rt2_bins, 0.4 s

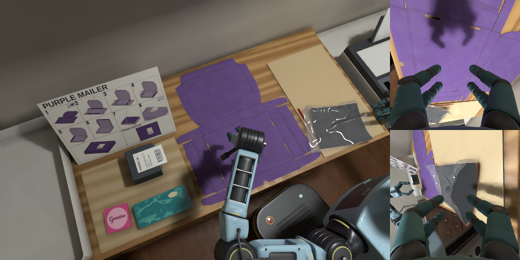R 278 -344 93, 35 72 -61, -27 -54 -80, 39, tips 18 -28 131, 19 28 131, -19 28 131, -19 -28 131. L 471 211 132, 19 -20 -96, 98 -1 20, 49, tips 19 33 131, 19 -32 131, -19 -32 131, -19 33 131. Base. Camera 310 518 1030, 31 -21 -93, -56 -83 0

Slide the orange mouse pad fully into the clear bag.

0 128 128 127 128 128 128 165 128 128 128 128 128 128 128 128 128 128 128 128 128 128 128 128 128 128 141 128 128 128 128 128 128 128 128 128 128 128 128 128 128 128
